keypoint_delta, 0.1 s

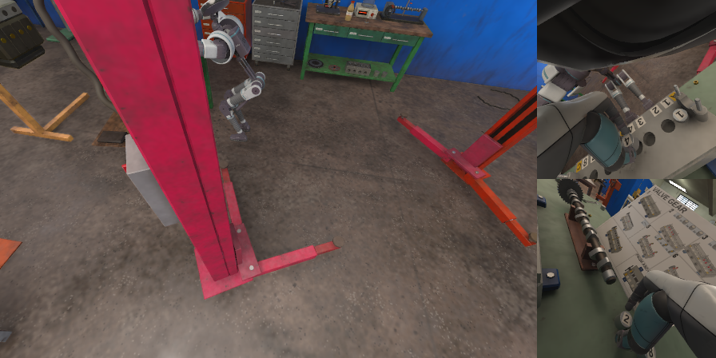R -998 1119 2558, -4 100 8, -87 1 -49, 27, tips 22 25 153, 22 91 155, 9 54 93. L -847 983 2224, 1 100 9, -99 0 16, 14, tips 22 -34 153, 23 -80 154, 9 -56 79. Base. Camera 1148, 5 80 60, 100 -6 0

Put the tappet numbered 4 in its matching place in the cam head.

R500500499495500499503500503t500500500i500499500m500501500 L502508502513500498486500501t501489497i502511497m500501501 B500500500
